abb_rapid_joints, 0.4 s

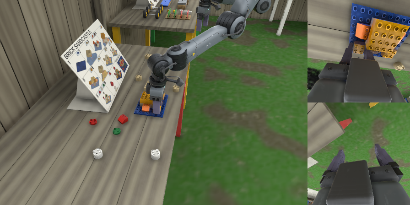R joints 9 -7 -40 97 3 -108 37, 390 38 140, 0 0 -100, 0 -100 0, 94. L joints 14 30 60 49 -10 -81 -34, 285 751 26, 0 0 -100, 35 -94 0, 37. Torso joints 487. Base. Camera -108 1413 660, 42 -67 -62, -85 -53 0
T_ROB_R: MoveAbsJ [9.5,-6.6,-39.6,97.0,3.1,-108.5,37.1], vmax, fine, tool0;
T_ROB_R: g_MoveTo 94.0;
T_ROB_L: MoveAbsJ [14.1,29.8,60.4,48.6,-10.3,-80.9,-34.2], vmax, fine, tool0;
T_ROB_L: g_MoveTo 36.5;
Set_torso [486.5];
Set_base [0.0,0.0,0.0];

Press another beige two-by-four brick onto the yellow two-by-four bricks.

T_ROB_L: MoveAbsJ [13.7,28.5,61.6,55.0,-11.2,-86.1,-33.9], vmax, fine, tool0;
Set_base [0.0,0.2,0.0];
